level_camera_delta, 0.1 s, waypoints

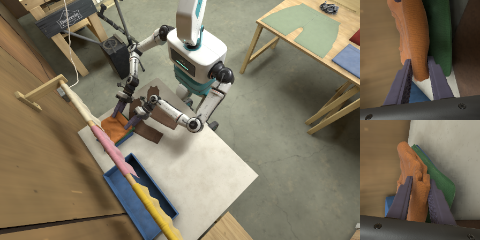R -471 1088 542, -50 42 -76, 28 91 32, 27. L -379 1088 457, -73 42 -53, 30 90 31, 28. Base. Camera 1152, -3 91 42, 100 4 0

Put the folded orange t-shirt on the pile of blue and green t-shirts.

R511499513500500500501 L512499512500500500500 B500500500
